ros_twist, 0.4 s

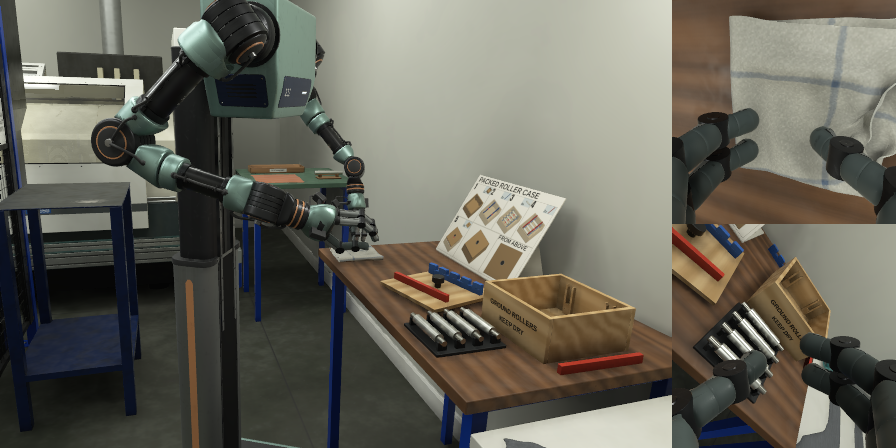R 328 -148 224, 84 41 -36, 51 -34 79, 22, tips 0 -20 145, 12 19 146, -12 19 146. L 215 431 62, 13 -30 -94, -42 85 -33, 34, tips 0 26 145, 12 -24 146, -12 -25 147. Base. Camera 476 -1208 525, -19 95 -24, 98 21 3

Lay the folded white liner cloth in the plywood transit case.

right_twist: {linear: {x: 0.000, y: -0.001, z: 0.000}, angular: {x: 0.00, y: 0.00, z: 0.00}}
right_gripper: {position: 0.022}
right_thumb: {thumb_x: 0.000, thumb_y: 0.000, thumb_z: 0.000}
right_index: {index_x: 0.000, index_y: 0.000, index_z: 0.000}
right_middle: {middle_x: 0.000, middle_y: 0.000, middle_z: 0.000}
left_twist: {linear: {x: 0.055, y: -0.094, z: 0.014}, angular: {x: 0.49, y: 0.21, z: 0.00}}
left_gripper: {position: 0.034}
left_thumb: {thumb_x: 0.000, thumb_y: 0.000, thumb_z: 0.000}
left_index: {index_x: 0.000, index_y: 0.000, index_z: 0.000}
left_middle: {middle_x: 0.000, middle_y: 0.000, middle_z: 0.000}
cmd_vel: {linear: {x: 0.000, y: 0.000}, angular: {z: 0.000}}
